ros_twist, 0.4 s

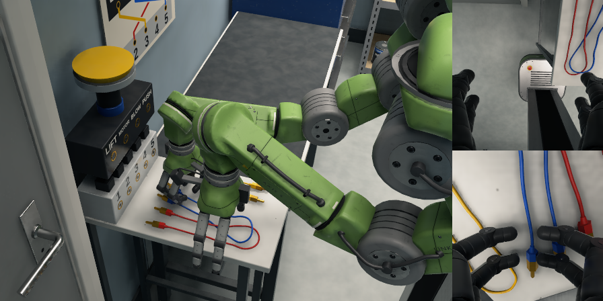R 521 -72 9, -1 0 -100, 42 91 0, 21, tips 18 -19 131, 18 18 131, -18 18 131, -18 -18 131. L 358 152 187, 0 0 -100, 0 -100 0, 126, tips 18 74 147, 18 -74 147, -18 -74 147, -18 74 147. Base. Camera 185 722 932, 21 -71 -67, -95 -30 3

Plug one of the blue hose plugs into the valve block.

right_twist: {linear: {x: -0.016, y: -0.028, z: -0.024}, angular: {x: 0.00, y: 0.00, z: 0.00}}
right_gripper: {position: 0.021}
right_thumb: {thumb_x: 0.000, thumb_y: 0.000, thumb_z: 0.000}
right_index: {index_x: 0.000, index_y: 0.000, index_z: 0.000}
right_middle: {middle_x: 0.000, middle_y: 0.000, middle_z: 0.000}
right_ring: {ring_x: 0.000, ring_y: 0.000, ring_z: 0.000}
left_twist: {linear: {x: 0.000, y: 0.000, z: 0.000}, angular: {x: 0.00, y: 0.00, z: 0.00}}
left_gripper: {position: 0.126}
left_thumb: {thumb_x: 0.000, thumb_y: 0.000, thumb_z: 0.000}
left_index: {index_x: 0.000, index_y: 0.000, index_z: 0.000}
left_middle: {middle_x: 0.000, middle_y: 0.000, middle_z: 0.000}
left_ring: {ring_x: 0.000, ring_y: 0.000, ring_z: 0.000}
cmd_vel: {linear: {x: 0.000, y: 0.000}, angular: {z: 0.000}}
